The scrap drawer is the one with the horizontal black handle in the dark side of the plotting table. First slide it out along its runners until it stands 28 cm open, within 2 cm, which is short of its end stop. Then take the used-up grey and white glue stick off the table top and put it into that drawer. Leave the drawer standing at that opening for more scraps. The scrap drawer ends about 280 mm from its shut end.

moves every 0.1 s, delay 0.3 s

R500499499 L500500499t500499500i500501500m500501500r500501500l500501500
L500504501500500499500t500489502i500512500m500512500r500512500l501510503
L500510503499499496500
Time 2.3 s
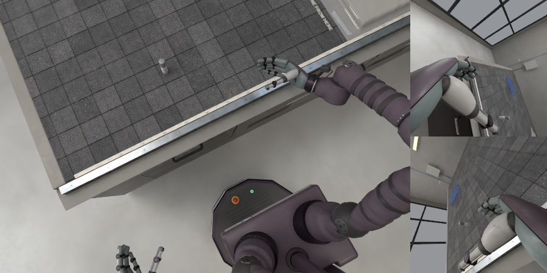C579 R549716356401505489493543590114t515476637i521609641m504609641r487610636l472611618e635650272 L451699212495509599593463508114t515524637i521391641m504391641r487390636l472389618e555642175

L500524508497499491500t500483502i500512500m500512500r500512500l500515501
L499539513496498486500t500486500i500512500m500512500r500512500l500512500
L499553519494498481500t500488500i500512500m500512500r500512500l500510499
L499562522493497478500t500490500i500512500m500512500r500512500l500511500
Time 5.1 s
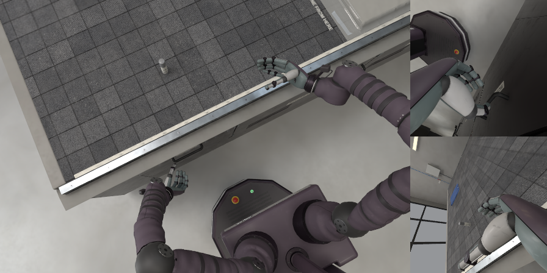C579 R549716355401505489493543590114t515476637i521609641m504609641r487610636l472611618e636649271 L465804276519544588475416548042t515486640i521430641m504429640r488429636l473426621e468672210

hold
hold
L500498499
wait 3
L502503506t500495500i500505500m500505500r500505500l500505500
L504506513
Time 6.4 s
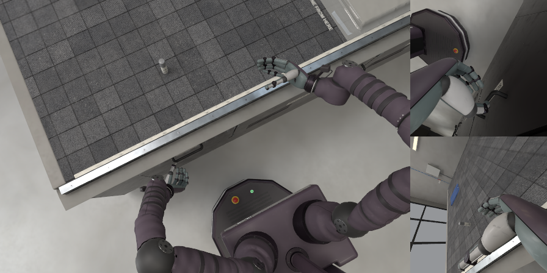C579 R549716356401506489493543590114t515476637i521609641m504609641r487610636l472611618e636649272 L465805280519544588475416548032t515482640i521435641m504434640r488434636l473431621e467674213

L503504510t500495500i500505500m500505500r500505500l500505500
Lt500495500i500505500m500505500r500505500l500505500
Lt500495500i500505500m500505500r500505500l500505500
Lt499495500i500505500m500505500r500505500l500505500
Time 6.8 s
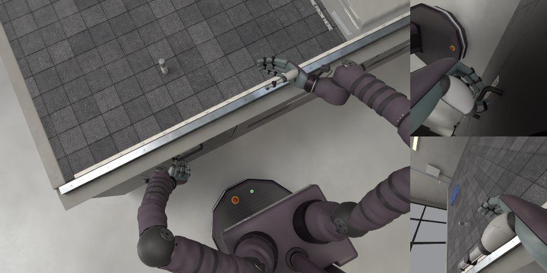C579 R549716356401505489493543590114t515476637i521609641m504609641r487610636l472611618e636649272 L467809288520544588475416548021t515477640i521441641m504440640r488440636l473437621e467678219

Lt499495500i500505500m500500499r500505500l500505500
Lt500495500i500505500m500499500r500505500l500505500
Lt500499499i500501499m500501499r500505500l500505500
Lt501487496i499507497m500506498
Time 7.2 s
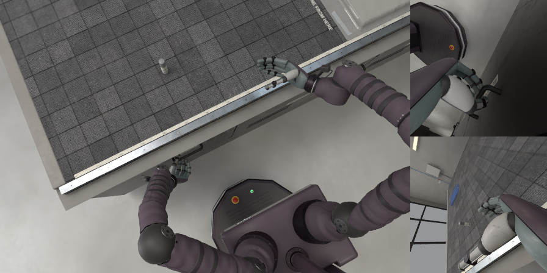C579 R549716356401505489493543590114t515476637i521609641m504609641r487610636l472611618e636649271 L468810289519544587475416548008t515470640i521447641m504445641r488447636l473445621e467679220

Lt502476490i498513493m500510496
L502499496t502476491
L504499491499500499500t502476490i499513493m501510496
L509499482498500499500t502473489i499515493
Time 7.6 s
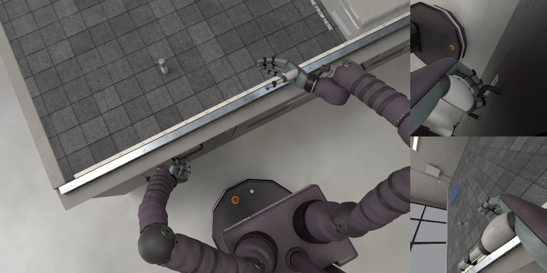C579 R549716356401505489493543590114t515476637i521609641m504609641r487610636l472611618e636649271 L468810289519544588475416548004t515466639i521450640m504445640r487453636l473450621e467679220

L514498472496500498500t503470487i498516492m501511495
R501499499 L518498461495499498500t503469486i497516492m500512495
L522498453494499497500t503468485i497517491m500513494r500502499l500501500
L525499449493499496500t503468486i498518491r501503499
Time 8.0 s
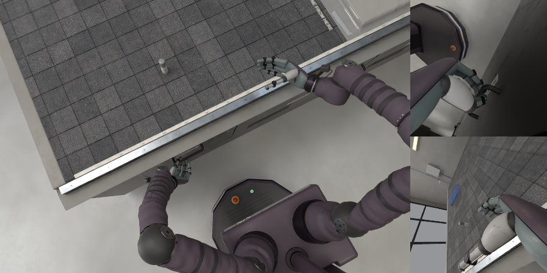C579 R549716356401505489493543590114t515476637i521609641m504609641r487610636l472611618e636649271 L470810285520546587475417550002t516465639i522451640m505445641r487453636l473450621e467677219

L526499446492499496500
L526499446492499496500
L526498445492499496500
L526498445492499496500
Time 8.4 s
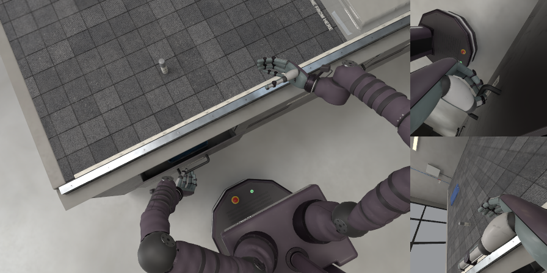C579 R549716356401505489493543590114t515476637i521609641m504609641r487610636l472611618e636649271 L477810272522550584472421555001t516465639i522451640m504445641r487452636l473451621e469674215

L526498446492499496500
L525498446493499496500e502492484
L524498448493499496500e501493485
L523498451493499497500t501468486i497515492r501504499e501494487
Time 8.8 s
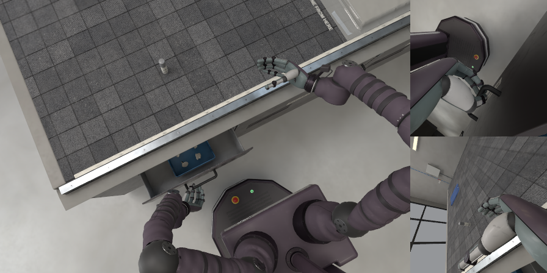C579 R549716356401505489493543590114t515476637i521609641m504609641r487610636l472611618e636649272 L487810252524557578468428562001t517465639i522452640m504446641r487452636l473451621e471669210

L520498457493499497500e501495491
L517498464495499498500t501469486m500513494r502507496e501496493
L513499471496499498500e501498495
L509499479497499499500e501498496
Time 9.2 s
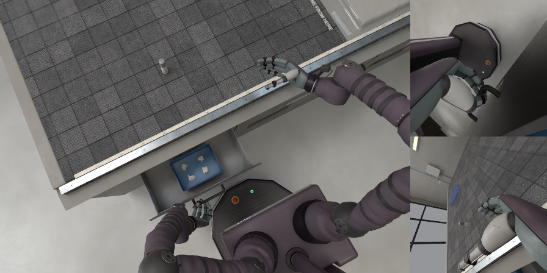C579 R549716356401505489493543590114t515476637i521609641m504609641r487610636l472611618e636649272 L495810236527562574466435567001t516465639i523453640m504446641r487451636l473451621e471667205

L506498486497499499500
L503498491m501513494r501506497
hold
hold
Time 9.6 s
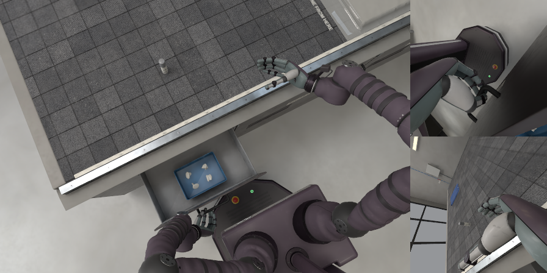C579 R549716356401505489493543590114t515476637i521609641m504609641r487610636l472611618e636650272 L499811229528564572465438570000t517465639i523454639m503446641r488451635l473451621e471667204

hold
L500499499500500500500
hold
hold
L500499499
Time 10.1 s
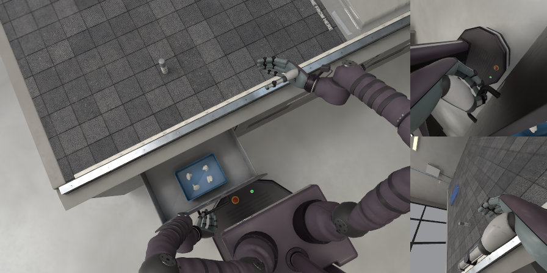C579 R549716356401505489493543590114t515476637i521609641m504609641r487610636l472611618e636650272 L500811227528565571464438570000t516465639i523454639m504446641r488451635l473451621e471667204

L500499499500500500500
hold
Lt500469486m501513493
hold
Rt500501500i500499500m500499500r500499500l500499500 Lt499471487i496512494r501505498
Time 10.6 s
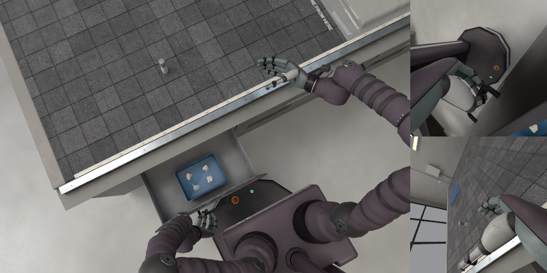C579 R549716356401505489493543590114t515476637i521609641m504609641r487610636l472611618e636650272 L500811227530564571465438571000t517464639i523454639m504446641r488452635l473451621e471667205

R496501498501500499500t500511502i500488500m500488500r500488500l501490503 Lt499485495i498506497m500506497r501502499
R490503497502501498500 Lt500501500i501500500m499500500r500499500
R476507495503501495500t500517502i500488500m500488500r500488500l500485501 L501499499t500502500i501498500m500498500r500498500l500497500
R460511495505502491500t500514500i500488500m500488500r500488500l500488500 Lt500504500i501496500m500496500r500495500l500495500
R445515497507503488500t500512500i500488500m500488500r500488500l500490499 Lt500512500i501487500m500490500r500489500l500485500
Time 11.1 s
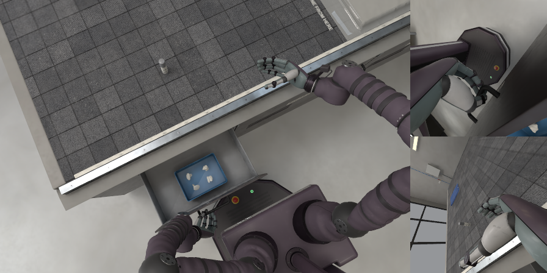C579 R548717355401507490493543590100t515484639i521599641m504600641r487600636l473603621e635650272 L500811227530564571465438571001t516465639i523453639m504446641r488451635l473451621e471667205

R436517502508504486500t500510500i500488500m500488500r500488500l500489500 Lt499519500i499482500m500485500r500486501l500481500
R433517509508505485500t500511500i500488500m500488500r500488500l500488500 L498497496500499500500t499514500i499484501m500492500r500488501l500485500
R432515515509505484500t500511500i500488500m500488500r500488500l500488500 L496494489500498500500t499506500i497492501r500492501
R432513521509505484500t500508500i500489500m500488500r500489500l500495500 L490490478m500502500
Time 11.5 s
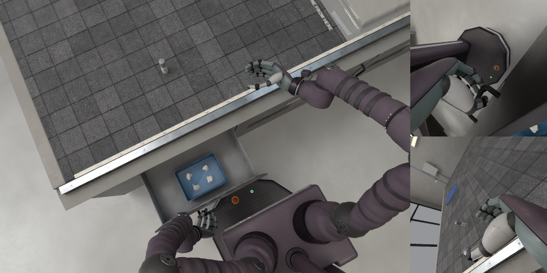C579 R531722355402519494501536593071t515500640i521585641m504586641r488586636l473588621e629651276 L500811227529564571465438571024t516477639i524441640m504435641r488441635l473437621e471667205

R433511525509504484500t500505500i500495500m500495500r500495500l500495500 L482488466499500501500
R434509529509505485500t500497500i500499500m500499500r500496500 L472491458497501501500t500499500
R435508532509505485500t500504500i500494499m500497499l500497500 L463498454496502501500
R434508531509505485500t499500500i500498500m500498500 L458506454495502501500
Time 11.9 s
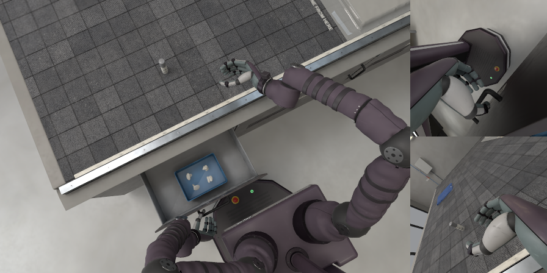C579 R507729361407538501511525596046t515511640i521572641m504572641r488573636l473577621e613656283 L497808221528565571464439570035t515483639i521433641m504433641r488433636l473430621e473664200

R435509530509505485500t500503500 L455511455495503502500
R441510525508505487500t500503499i500499500m500499500 L459511460496503502500
R448509519508504489500t500501500i500501500m500501500 L465510465496502502500
R462507513506503491500m500501500 L474507473497501501500
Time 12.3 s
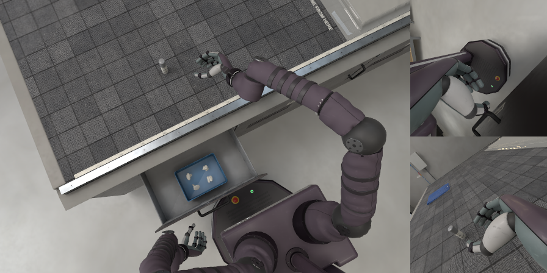C579 R488733370415552509518513597042t515512640i521569640m504570640r488571636l473574621e600664290 L485808207529568568466441573034t515483639i521433641m504433641r488433636l473430621e473663196

R474504508505502494500m500501500 L483505482
R487501505 L490502490
hold
R499499501
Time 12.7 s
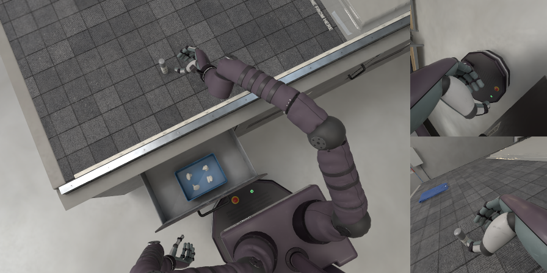C579 R470737377423562517523502597042t515513640i521570641m504571640r488571636l473574621e582677294 L473812195530571564468444577034t515483639i521433641m504433641r488433636l473430621e468667194

R501499501
hold
hold
hold
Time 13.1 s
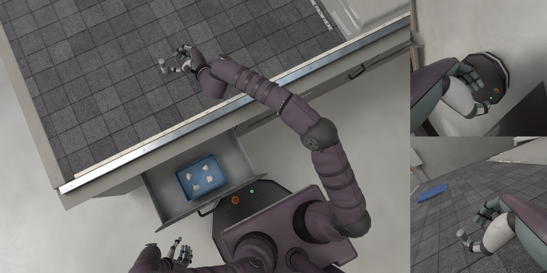C579 R468737378424563519524500597043t515513640i521570641m504571640r488571636l473574621e578681294 L472813193530571564469444577034t515483639i521433641m504433641r488433636l473430621e467669194

hold
R503498500 L502500500
hold
hold
R502498499
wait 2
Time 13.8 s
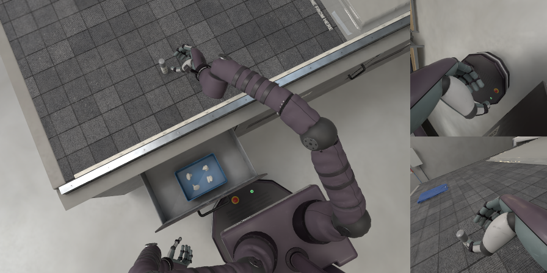C579 R468737378424562519524500597043t515513640i521570641m504571640r488571636l473574621e578681294 L472813193530571564469444577034t515483639i521433641m504433641r488433636l473430621e467669194

R494505501
R486511503
R477519506 L501499500
R474522508
R474521507
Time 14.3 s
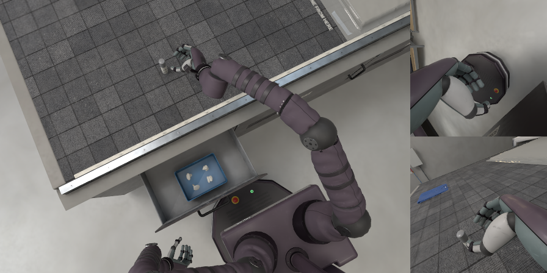C579 R466739378424563518524500597043t515513640i521570641m504571640r488571636l473574621e577683295 L472813193529571564469444577034t515483639i521433641m504433641r488433636l473430621e467669194

R478518505
R485512503
R490507502
R496503501
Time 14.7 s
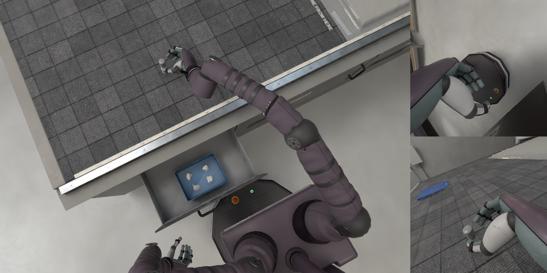C579 R457746381424563518524500597043t515513640i521570641m504571640r488571636l473574621e569697297 L472813193529571564469444577034t515483639i521433641m504433641r488433636l473430621e467669194

R499501500
hold
hold
hold
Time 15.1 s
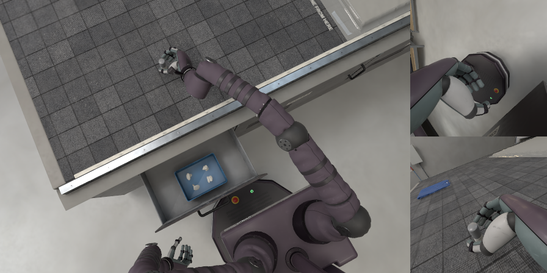C579 R454748381424563518524500597043t515513640i521570641m504571640r488571636l473574621e566701297 L472813193529571564469444577034t515483639i521433641m504433641r488433636l473430621e467669194

hold
R501499499
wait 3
Rt500506500i500494500m500494500r500494500l500494500
Rt500512500i500488500m500488500r500488500l500488500
Rt500512500i500488500m500488500r500488500l500488500
Rt500503500i500497500m500497500r500495500l500494500
Rt500504499i500498499m500500499r500496500l500495500
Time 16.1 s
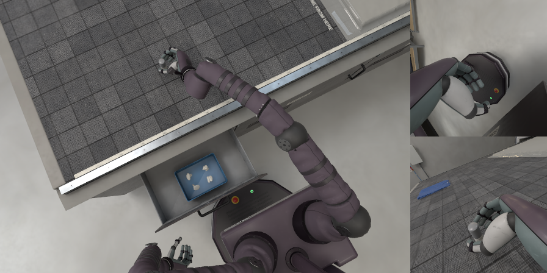C579 R453749381424562519524500597041t515514640i521569641m504570640r488570636l473573621e566702296 L472813193530571564469444577034t515483639i521433641m504433641r488433636l473430621e467669194

Rt501509498i500496498m500499499r500497500
R502497499t501514497i499492498m500496499r500496500l500496500
R502491498t501512497
R503483498i499491497m500495499r500498500l500498500
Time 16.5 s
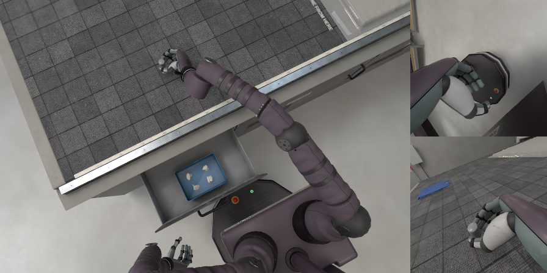C579 R453749381424562519524500597023t515523640i521561641m504561640r487559636l473562621e566702296 L472813193530571564469444577034t515483639i521433641m504433641r488433636l473430621e467669194

R505471495t501511497
R508464493i500490497
R511464490i500491497
R513471489e511470493
